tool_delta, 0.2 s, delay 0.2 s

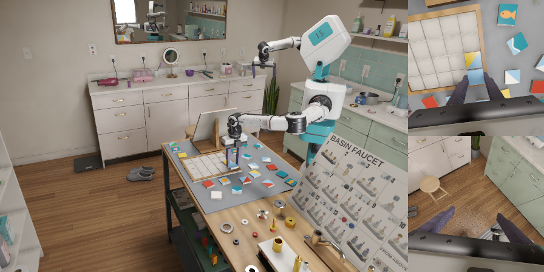R 435 513 1971, 19 87 46, 93 0 -38, 128. L 163 805 1273, 0 100 0, 92 0 39, 46. Base. Camera 850, 0 45 89, 100 -1 0

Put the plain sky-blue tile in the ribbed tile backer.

R500500500 L500500505500500500490 B500500500
